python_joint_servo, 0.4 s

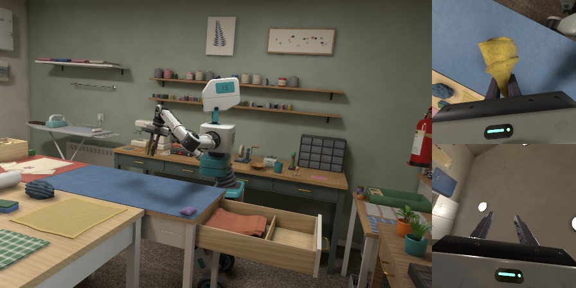R joints 19 22 -11 120 132 -17 140, 504 -107 499, 49 57 66, -85 12 52, 60. L joints 146 84 -112 118 101 -110 -31, 354 418 337, 19 9 -98, -89 -41 -21, 17. Torso joints 300. Base. Camera -313 2052 724, 17 -97 -17, -98 -19 8
right.servo_j([0.333, 0.377, -0.199, 2.097, 2.296, -0.289, 2.438])
right.gripper.move(0.060)
left.servo_j([2.547, 1.457, -1.959, 2.061, 1.762, -1.928, -0.541])
left.gripper.move(0.017)
torso.move(0.300)
base.move(0.000, 0.000, 0.000)

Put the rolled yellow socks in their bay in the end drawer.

left.servo_j([2.547, 1.458, -1.959, 2.061, 1.763, -1.928, -0.543])
left.gripper.move(0.012)
base.move(-0.017, 0.000, 0.000)
